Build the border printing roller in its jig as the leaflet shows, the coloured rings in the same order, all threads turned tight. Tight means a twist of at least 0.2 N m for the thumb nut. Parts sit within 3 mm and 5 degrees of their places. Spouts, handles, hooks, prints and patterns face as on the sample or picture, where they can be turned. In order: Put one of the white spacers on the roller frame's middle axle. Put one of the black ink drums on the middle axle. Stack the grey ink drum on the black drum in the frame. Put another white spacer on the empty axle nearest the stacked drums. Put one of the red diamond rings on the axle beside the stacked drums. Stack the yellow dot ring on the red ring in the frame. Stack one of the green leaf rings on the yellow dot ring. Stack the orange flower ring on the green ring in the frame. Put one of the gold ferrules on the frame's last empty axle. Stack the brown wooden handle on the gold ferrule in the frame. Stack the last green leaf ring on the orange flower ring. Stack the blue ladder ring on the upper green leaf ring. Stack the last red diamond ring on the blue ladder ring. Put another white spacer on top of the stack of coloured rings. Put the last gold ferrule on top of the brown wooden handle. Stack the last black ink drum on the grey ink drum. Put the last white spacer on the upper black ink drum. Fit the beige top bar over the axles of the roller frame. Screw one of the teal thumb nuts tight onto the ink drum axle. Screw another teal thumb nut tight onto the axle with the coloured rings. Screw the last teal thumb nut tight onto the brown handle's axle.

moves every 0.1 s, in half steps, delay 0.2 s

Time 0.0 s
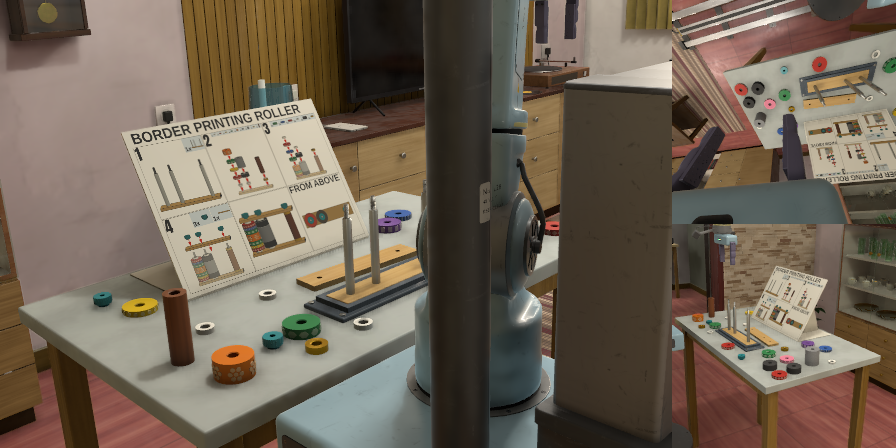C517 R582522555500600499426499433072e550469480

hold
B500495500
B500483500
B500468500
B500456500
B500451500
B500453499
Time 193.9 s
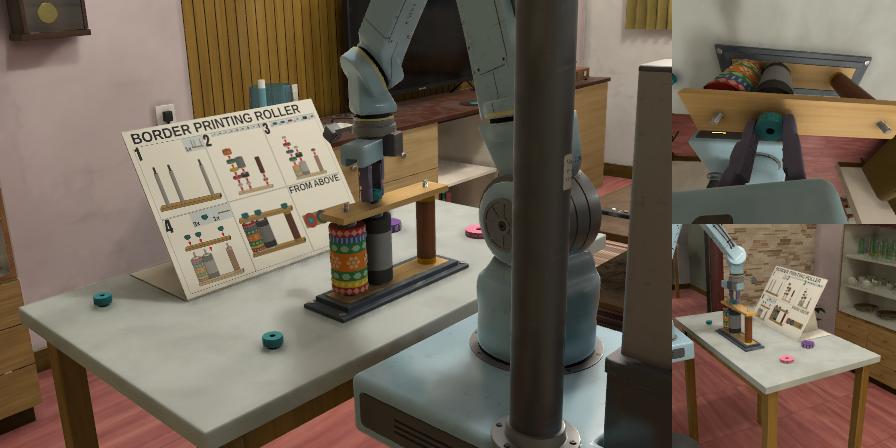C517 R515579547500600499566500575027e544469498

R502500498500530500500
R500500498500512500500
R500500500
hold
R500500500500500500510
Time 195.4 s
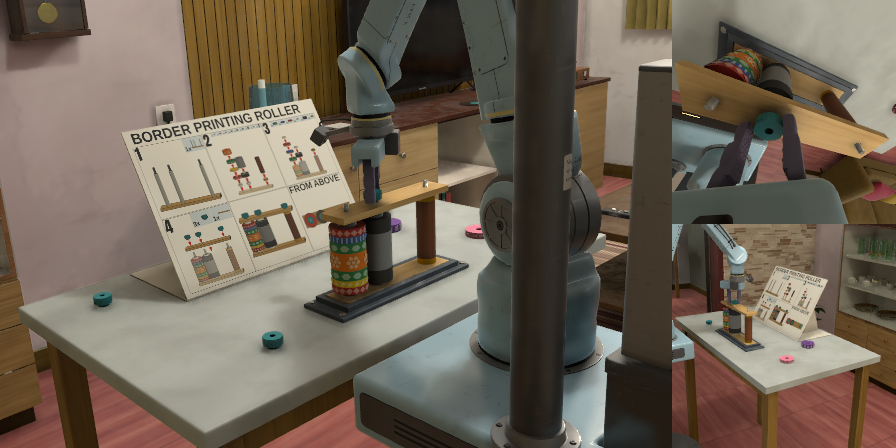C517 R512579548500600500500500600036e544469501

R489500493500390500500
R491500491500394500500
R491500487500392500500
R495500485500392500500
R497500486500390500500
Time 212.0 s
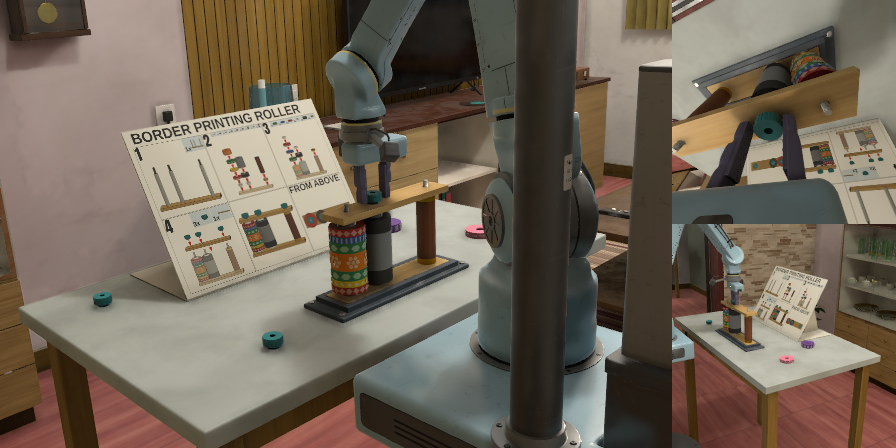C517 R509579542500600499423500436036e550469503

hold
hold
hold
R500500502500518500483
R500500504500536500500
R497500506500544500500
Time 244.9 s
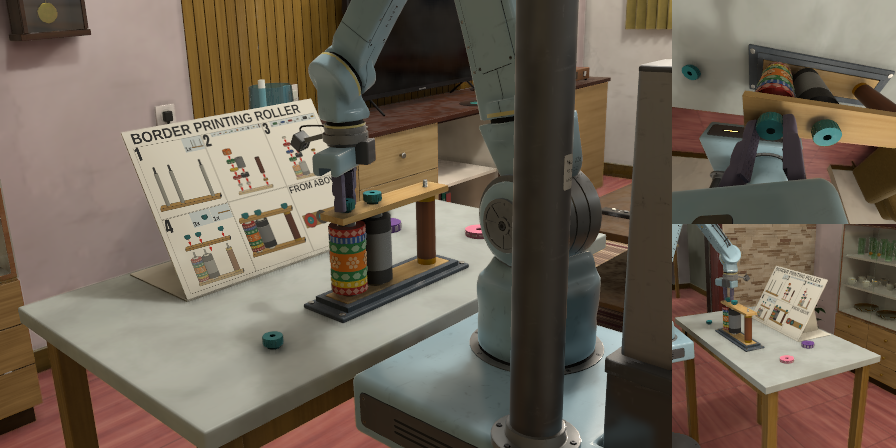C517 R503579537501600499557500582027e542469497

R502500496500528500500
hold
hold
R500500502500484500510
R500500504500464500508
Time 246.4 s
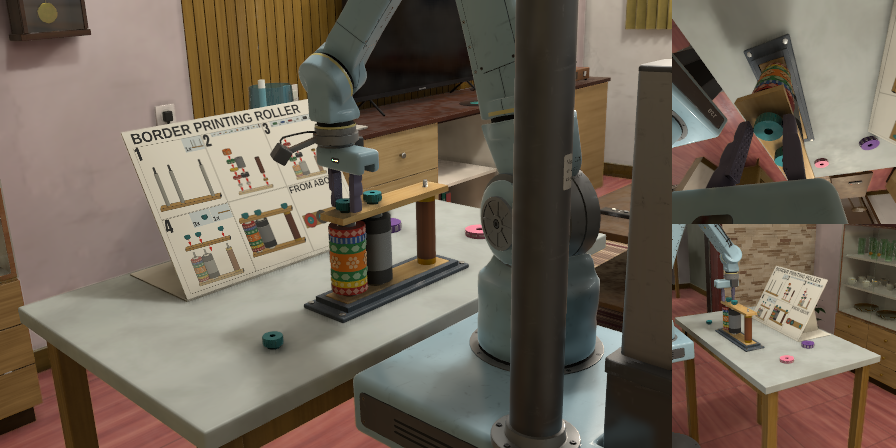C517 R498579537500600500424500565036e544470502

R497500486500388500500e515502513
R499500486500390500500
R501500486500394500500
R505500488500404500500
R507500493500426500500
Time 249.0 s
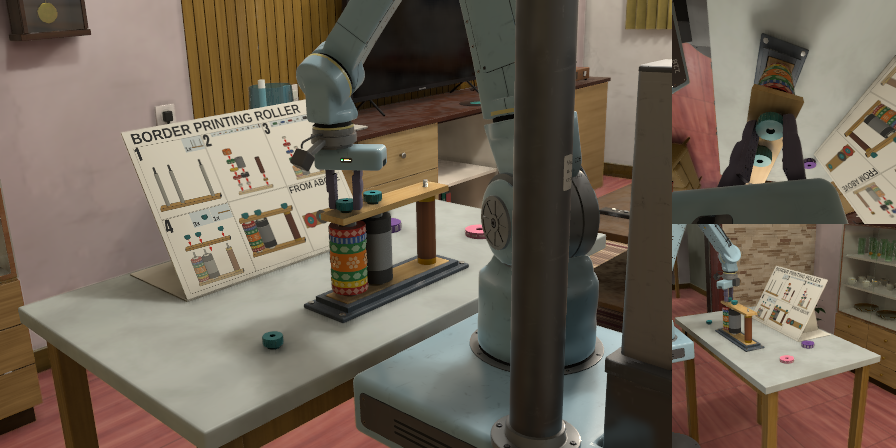C517 R498579536500600499407500537028e545470502

hold
hold
hold
hold
R502500502500518500500
R504500502500534500500
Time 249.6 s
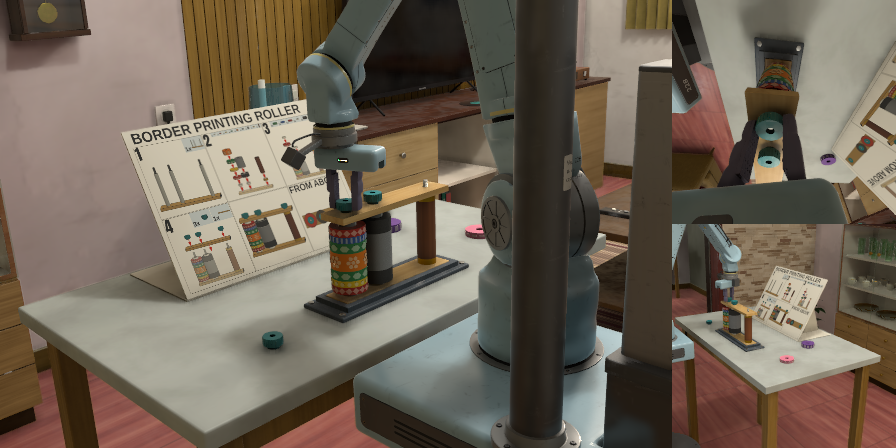C517 R499579536500600499413500549028e545470502

R504500502500544500500
R504500502500548500500
R506500505500550500500
R506500503500548500500
R506500503500544500500
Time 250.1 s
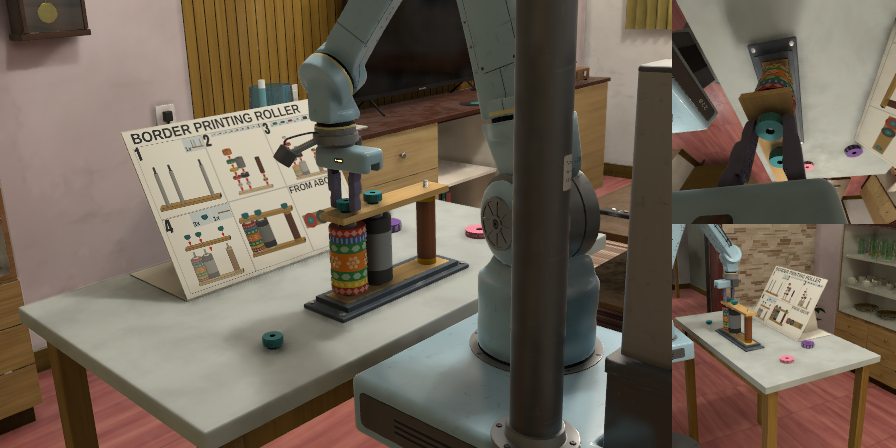C517 R499579537500600499435500576028e544470501

R504500502500540500500
R502500500500524500500
hold
hold
hold
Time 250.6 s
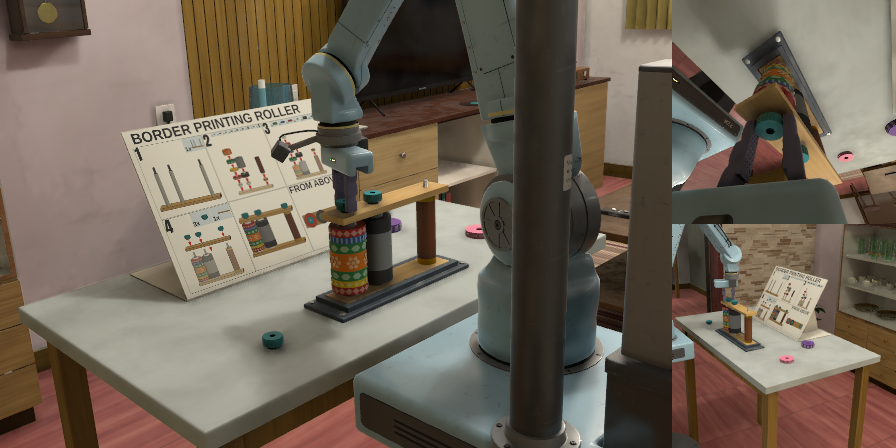C517 R500579538500600500461500592028e543469500

hold
R500500500500502500514
hold
hold
hold
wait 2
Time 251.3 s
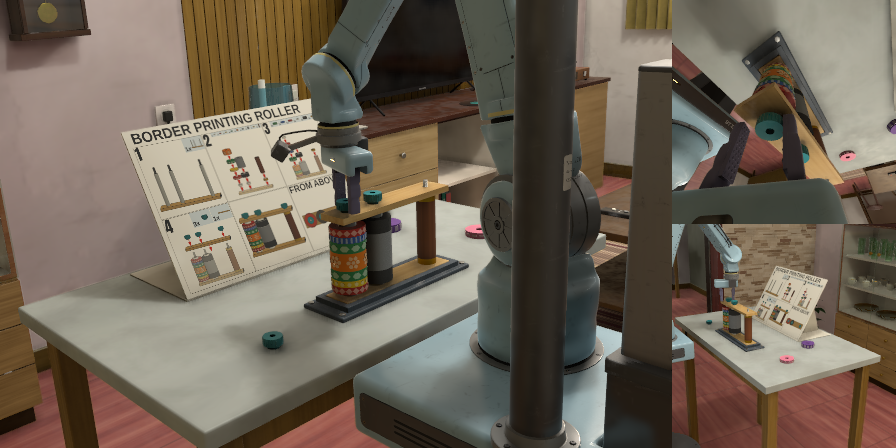C517 R500579538500600500461500592042e543469500

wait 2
R500498504
R493496509
R478490502
R461484484
R447488461500502500500
R437500444500504500500
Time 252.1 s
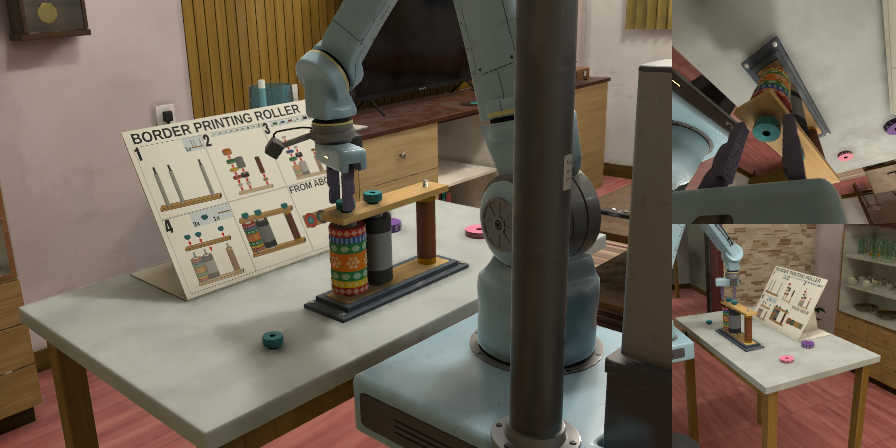C517 R496577537500600499462500592042e542470500

R440524434500506500500e467508505
R450546429500508500500
R462564432500510500500
R466574437500512500500
R471578443500512500500
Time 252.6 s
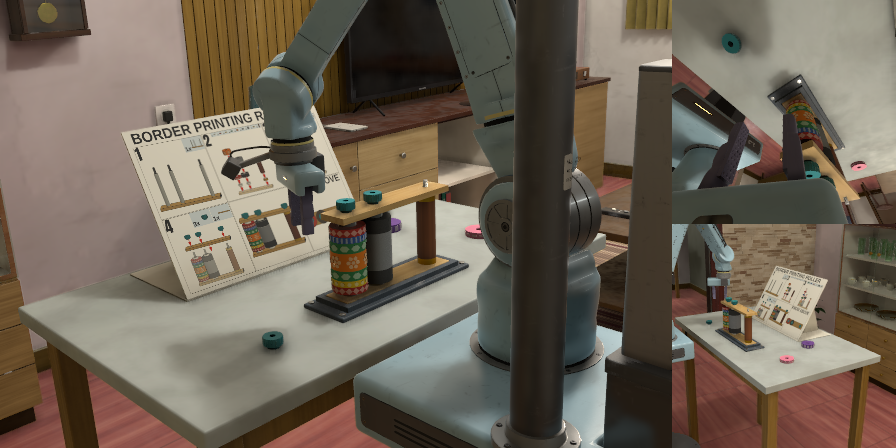C517 R481586520500600500468500595042e531472501

R473574447500510500500
R474560453500508502500
R479548462500506502500e443524485
R486530475500504500500e460516482
R488518483e475510484
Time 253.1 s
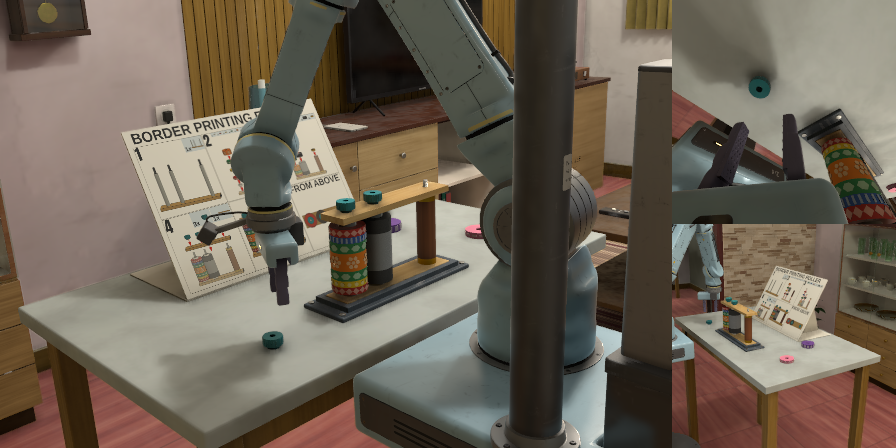C517 R474604506500600500476500597042e512480500

R491510489e485506489
R495504493e491502491
R496502498e495500493
Re498500498
hold
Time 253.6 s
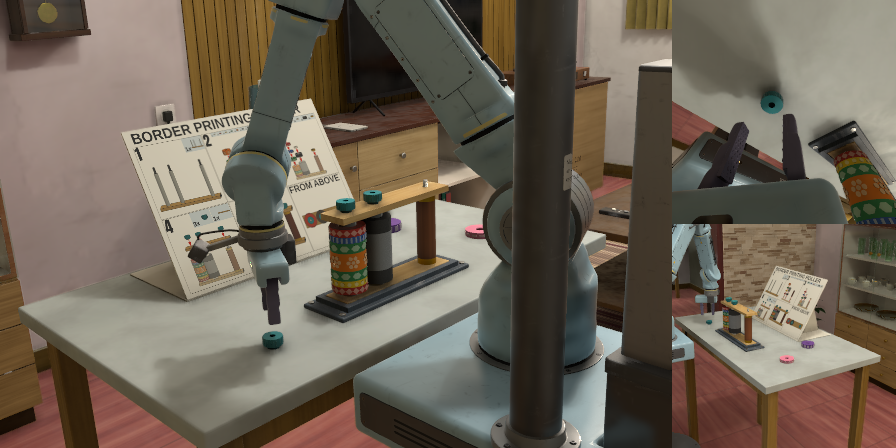C517 R472607503501600500477500597042e507482497

R502500500498502500500
hold
R500500500500500500500
hold
hold
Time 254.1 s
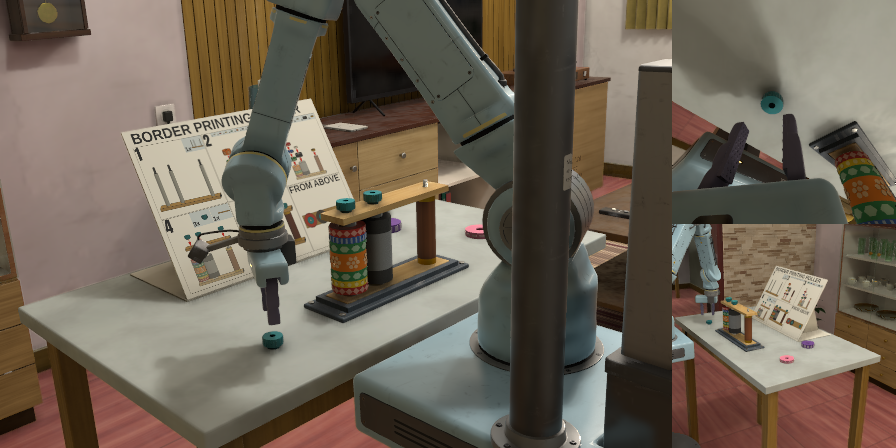C517 R472607503501600499478501597042e508482497

R500516500500500500496
R500532500e469518493
R500540500e461522490
R500540500e462524494
R500534500
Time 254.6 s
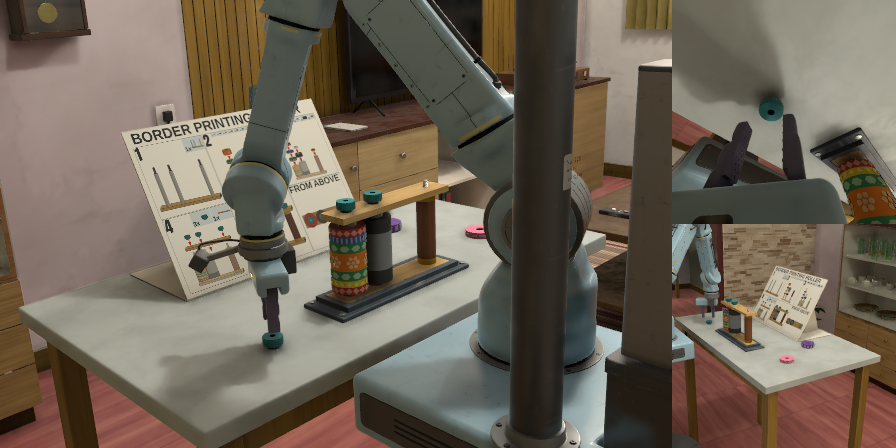C517 R472612503501600499478501597038e502485496

R500524500
hold
R500504500
hold
R500500500
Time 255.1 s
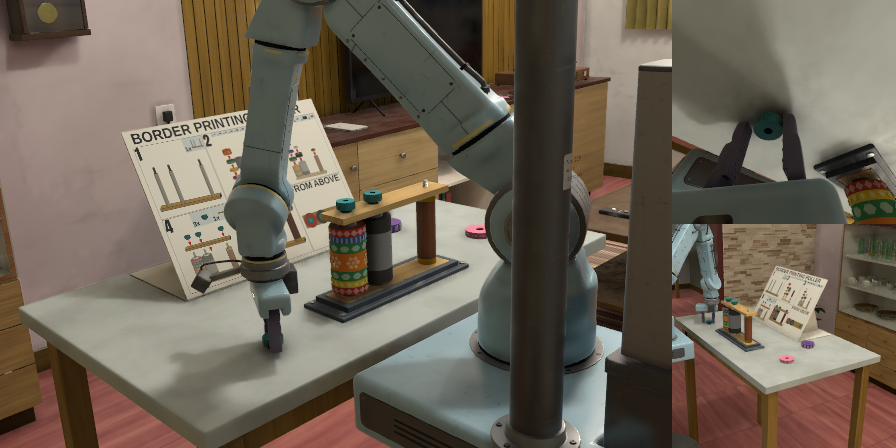C517 R472618503501600499478501597038e497489497

R500498500500500500485
hold
R500500500
hold
hold
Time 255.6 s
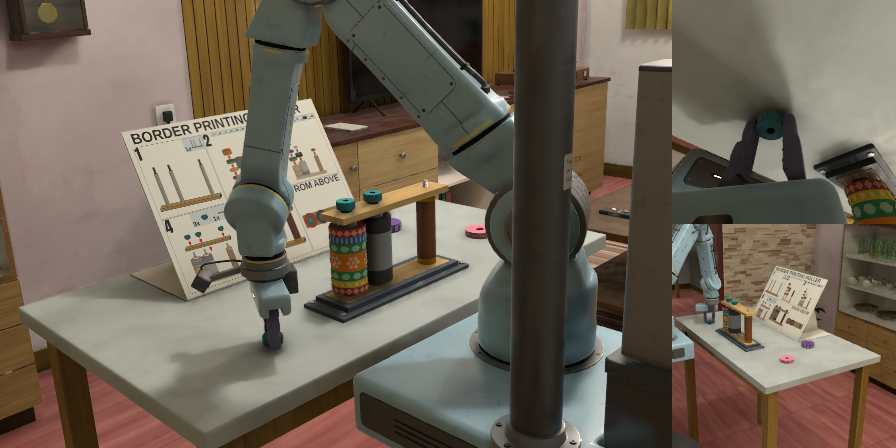C517 R472618503501600499478501597027e497489497

R500500500500500500493
R500500500500500500504
hold
hold
hold
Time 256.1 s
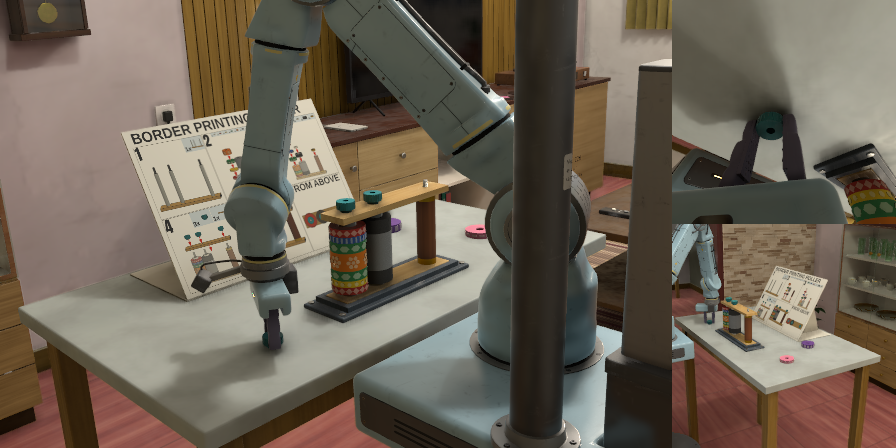C517 R472618503501600499478501597027e497489497

hold
R505484509500490500500
R514462517500478500500
R534442525500460500500
R553432529500444500500
R570432527500434500500
R578438525500428500500
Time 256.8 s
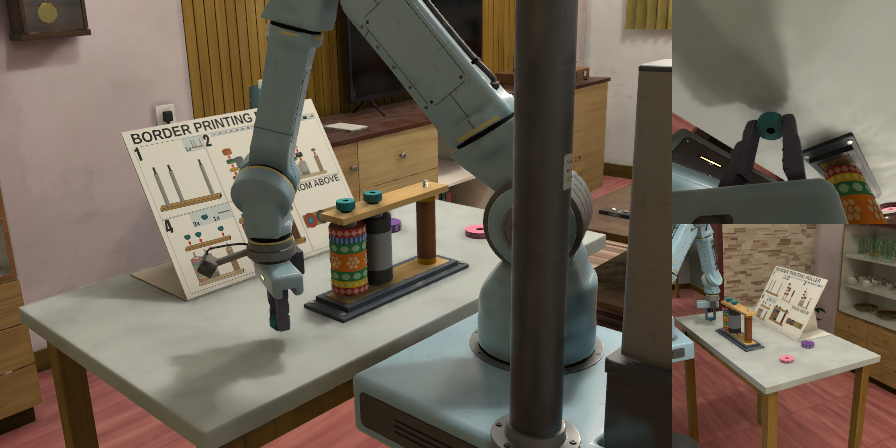C517 R477608507500600499456501590027e511480500

R576448521500428498500
R571454519500430498500
R563460518500436500500
R556464521500442500500
R552466523500444500500
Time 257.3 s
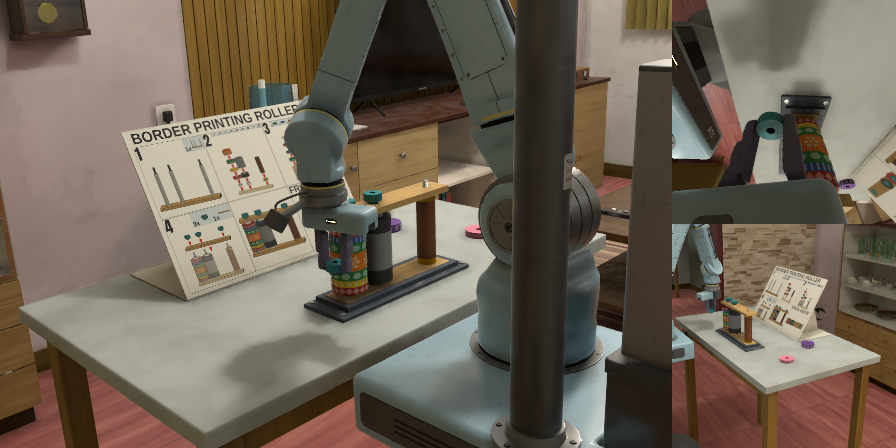C517 R497593513500600500410500543027e537470499

R548468527500446500500
R543470530500448498500
R541470534500446498500
R539472538500446500500
R538472544500444500500
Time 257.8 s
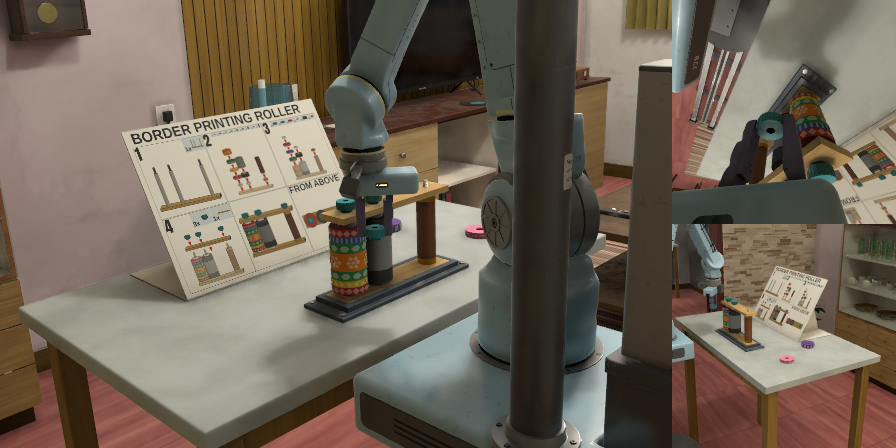C517 R511584521500600499400500492027e550466491

R535470550502444500500
R533470557502442500500
R532470565500438500500
R531472573500436500500
R535472580500436500500e521506534
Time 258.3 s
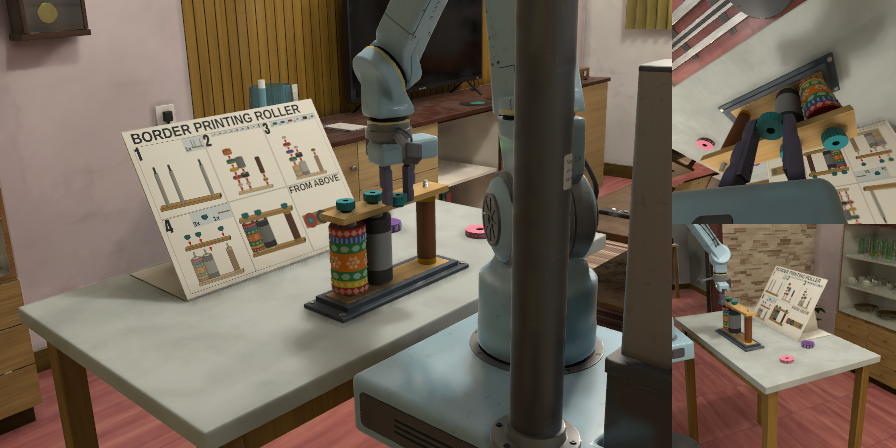C517 R520576535500600500419500442027e554466489

R534476582500440500500
R533482579500448500500
R524492561502460498500
R518500542502474500500
R512504523500486500500
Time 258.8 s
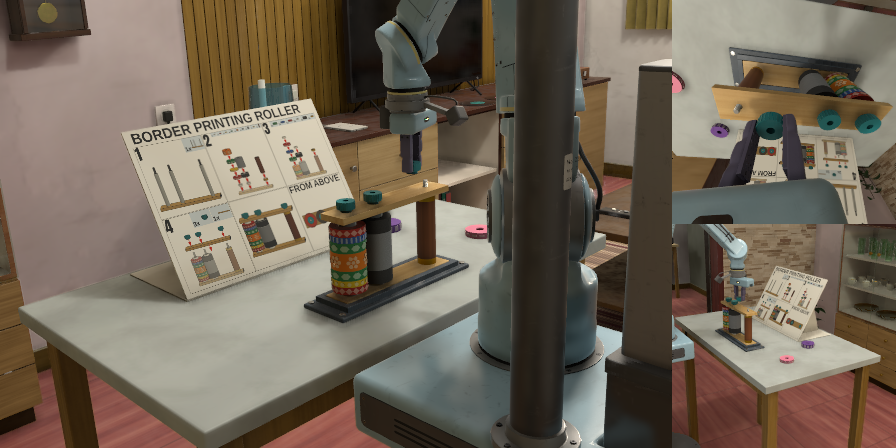C517 R529569556500600499460499408027e559468500

R507506513500492500500
R501506506
hold
hold
hold
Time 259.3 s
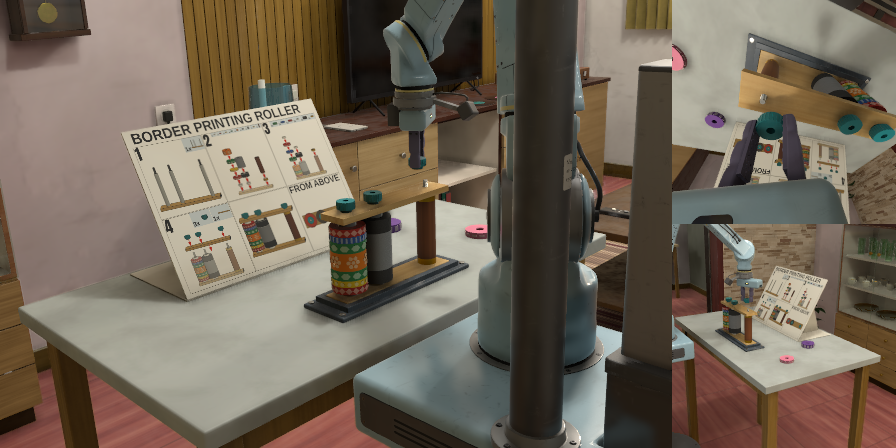C517 R532571561500600499470499405027e561469504

hold
R506500503500488500500
R512502503500474500500
R518506506500458500500
R520508506500448500500
R518512506500444500500
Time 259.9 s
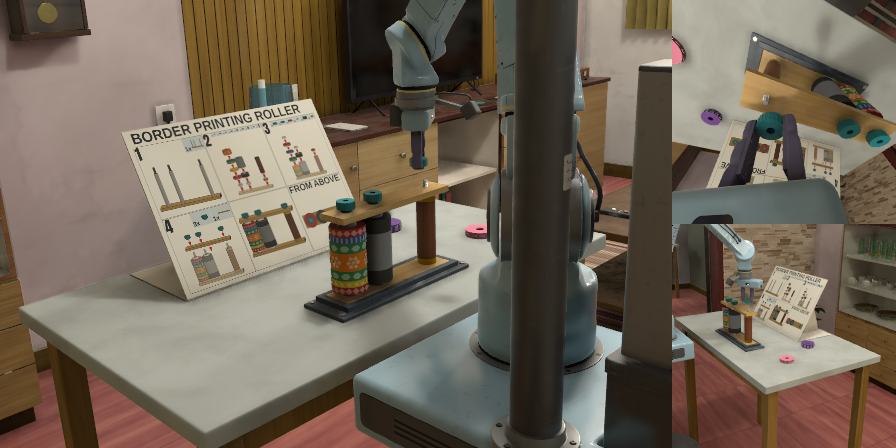C517 R533571561500600499484499401027e562469504

R514514505500448500500
R508514503500462500500
R504514500502478500500
R500514500
R500514500500498500500
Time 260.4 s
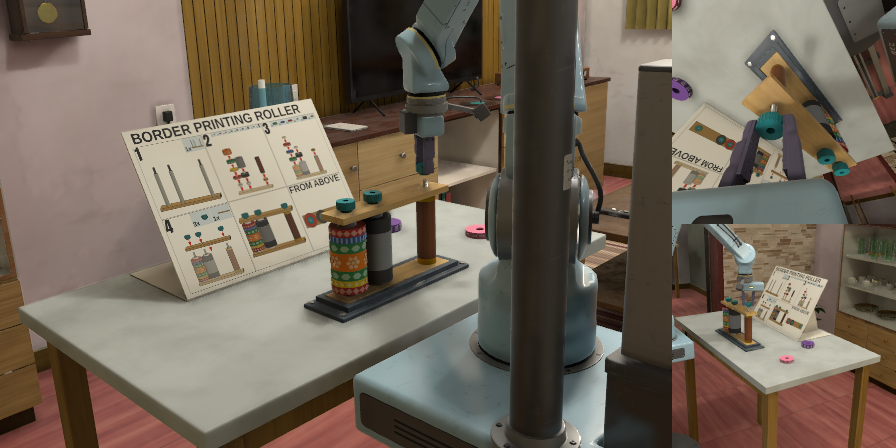C517 R537574563500600499527499404027e565470507

R500516500
R500514500
R500508500
hold
hold
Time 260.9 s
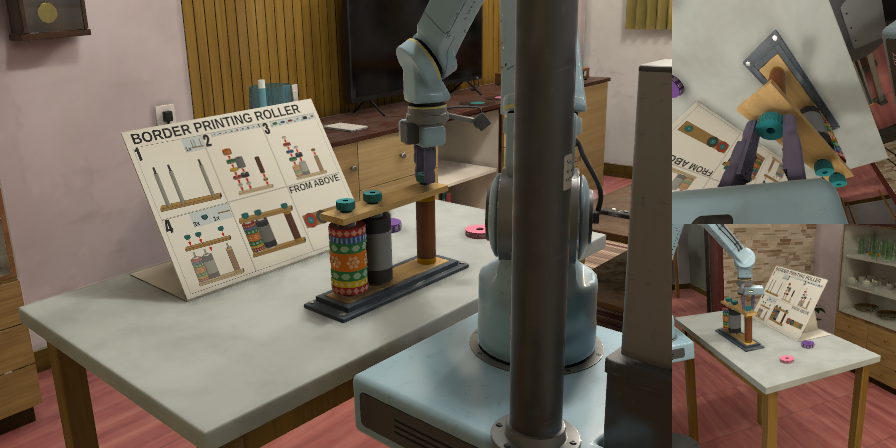C517 R537578563500600500529500404027e565471510

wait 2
R498502500500516500490
R496502500500534500500
R494502499500560500500
R490502499500582500500
R490502501500596500500
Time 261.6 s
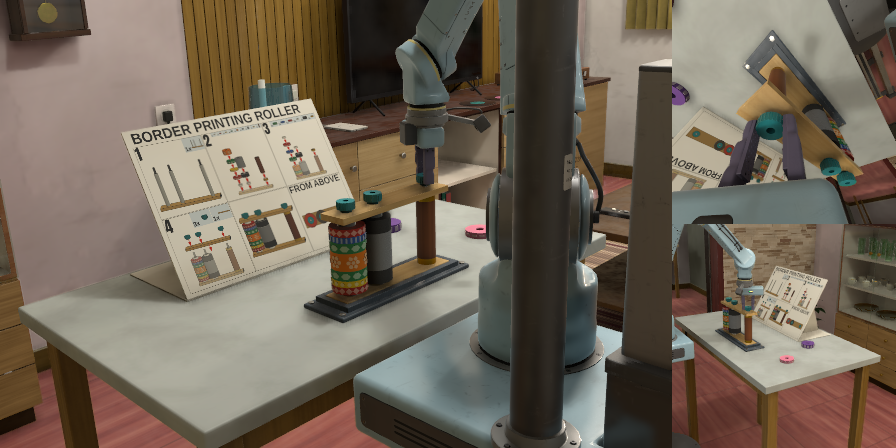C517 R536578563500600500512500401027e563471509

R490502503500600500500
R489502507500606500500e485502505
R491500507500606500500
R493500509500606500500
R495500512500608500500
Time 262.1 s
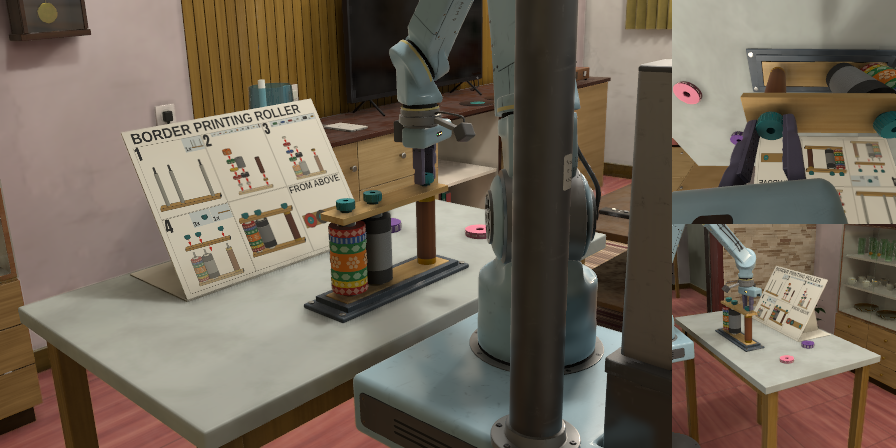C517 R533578564500600500428500431027e558471509

R497500512500608500500
R499500512500606500500
R503500512500608500500
R505500513500606500500
R507500511500606500500
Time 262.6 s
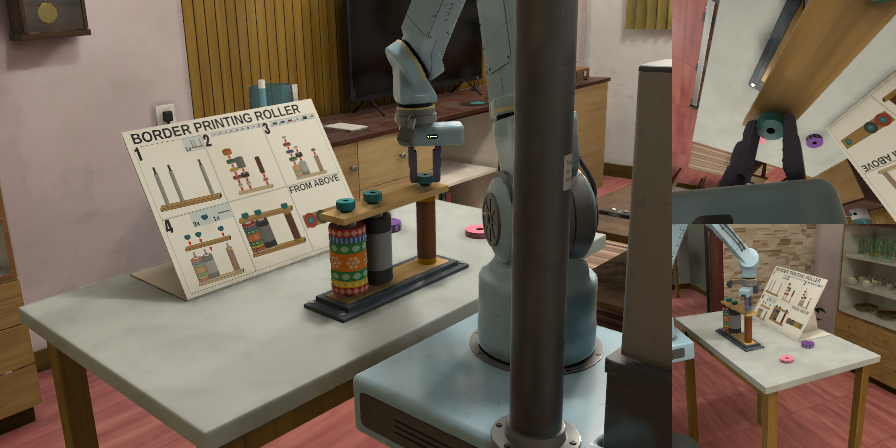C517 R533578567500600500403500525027e553472510

R509500509500606500500
R509500507500608500500
R512500505500606500500
R512500503500606500500
R512500499500606500500e494498495
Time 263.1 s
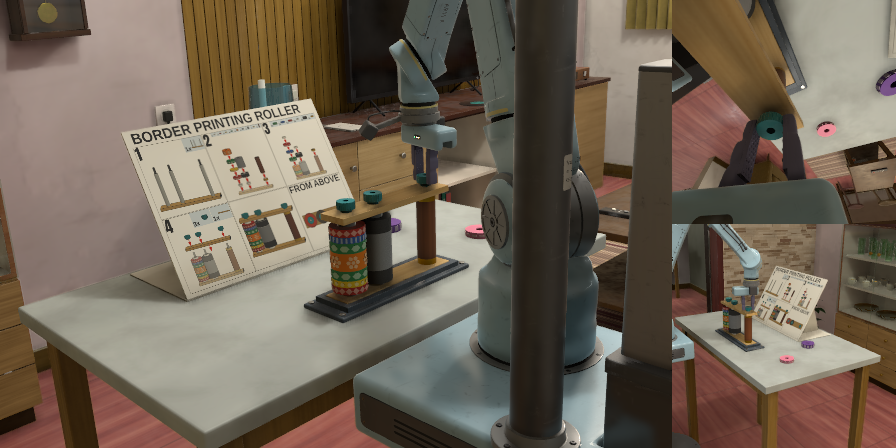C517 R535578569500600499471501596027e548472510

R512500497500606500500
R511500495500606500500
R509500493500606500500
R509498491500608500500
R505498490500600500500
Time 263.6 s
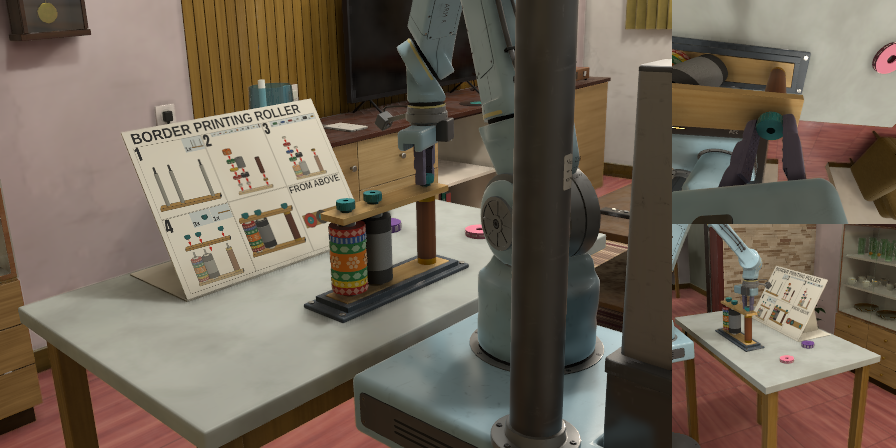C517 R538578568500600499566501575027e545472509

R503498490500590500500
R501498492500570500500
R501498494500548500500
R500498496500526500500e488500495
hold
